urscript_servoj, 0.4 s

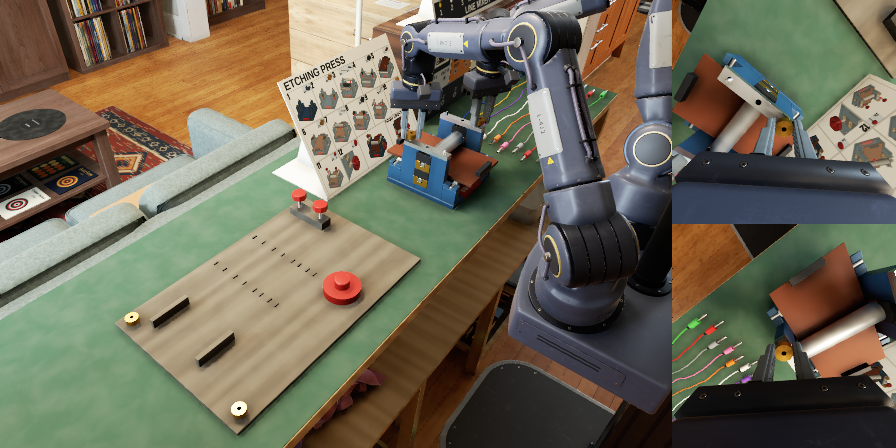R joints 5 23 18 100 -30 66 -127, 449 -195 154, -1 0 -100, 45 89 -1, 24. L joints -45 56 -33 64 9 73 147, 539 -25 154, 0 0 -100, 80 60 0, 24. Torso joints 530. Base. Camera -19 932 773, 49 -60 -64, -77 -64 1
servoj([0.0910, 0.4074, 0.3192, 1.7475, -0.5223, 1.1441, -2.2100]) # right
rq_move(200) # right
servoj([-0.7932, 0.9741, -0.5802, 1.1237, 0.1601, 1.2812, 2.5575]) # left
rq_move(200) # left
set_torso([0.530])
set_base([0.000, 0.000, 0.0000])

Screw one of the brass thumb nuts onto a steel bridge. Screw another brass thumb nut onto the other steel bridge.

servoj([0.0464, 0.4067, 0.2580, 1.7484, -0.5013, 1.1280, -1.9044]) # right
rq_move(254) # right
servoj([-0.7578, 0.9658, -0.5071, 1.1189, 0.0979, 1.2768, 2.2737]) # left
rq_move(254) # left
set_base([0.000, 0.000, 0.0001])
